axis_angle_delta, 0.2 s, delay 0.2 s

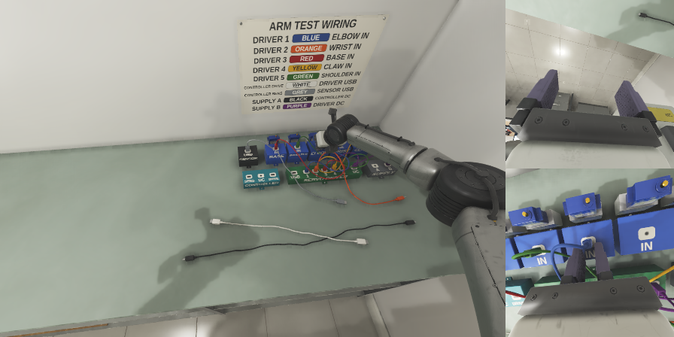R 740 -382 904, 47 -3 -88, -7 -100 0, 19. L 311 366 1218, 0 0 -100, 0 -100 0, 94. Base. Head -10 52. Camera 234 -13 1471, 61 -11 -79, -17 -98 0

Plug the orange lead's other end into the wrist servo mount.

right position: -0.5 0.0 0.7; rotation: 0.09 0.99 0.06 0.2; gripper: 2.2
left position: -0.1 0.0 -0.1
base: 0.0 0.0 0.0
head: 0.1 0.0
